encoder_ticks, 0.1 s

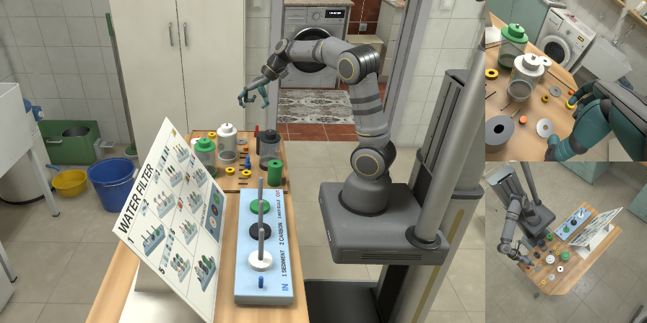R joints 34 14 -24 91 45 68 -66, 398 -278 151, 0 20 -98, 100 -2 -1, 35, tips 13 7 95, 13 72 95, 5 37 63. Torso joints 458. Base. Camera 408 883 684, 2 -84 -55, -100 -2 0
2436,2206,1777,3089,2563,2826,1294,35,13,7,95,13,72,95,5,37,63,458,0,0,2048

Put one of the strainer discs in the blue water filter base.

2464,2335,1809,3082,2662,2783,1229,36,12,6,94,13,73,95,5,37,63,458,0,0,2048
